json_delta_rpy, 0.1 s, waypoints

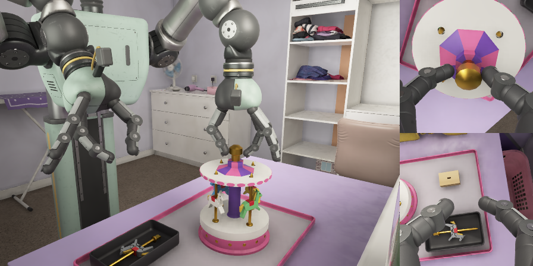R 547 -210 243, 64 4 -77, 5 -100 -1, 26, tips 0 -23 145, 23 100 131, 0 21 147, -23 99 132. L 592 33 202, 1 0 -100, -85 -52 -1, 29, tips 0 26 144, 23 -79 144, 0 -21 145, -23 -80 144. Camera 950 -428 373, -69 68 -23, 70 71 0

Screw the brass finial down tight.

{"right": {"position": {"x": -0.7, "y": 0.2, "z": 0.0}, "rotation": {"roll": 0.3, "pitch": 0.2, "yaw": -0.2}, "thumb": {"thumb_x": 0.0, "thumb_y": 0.4, "thumb_z": 0.0}, "index": {"index_x": 0.0, "index_y": 2.6, "index_z": -2.6}, "middle": {"middle_x": 0.0, "middle_y": -0.5, "middle_z": -0.1}, "ring": {"ring_x": 0.0, "ring_y": 3.5, "ring_z": -3.5}}, "left": {"position": {"x": 0.1, "y": -0.6, "z": -0.3}, "rotation": {"roll": 0.1, "pitch": 0.0, "yaw": 0.8}, "grip": 0.33, "thumb": {"thumb_x": 0.0, "thumb_y": 5.9, "thumb_z": 0.9}, "index": {"index_x": 0.0, "index_y": -14.0, "index_z": -8.0}, "middle": {"middle_x": 0.0, "middle_y": -7.3, "middle_z": 0.9}, "ring": {"ring_x": 0.0, "ring_y": -16.0, "ring_z": -9.0}}}
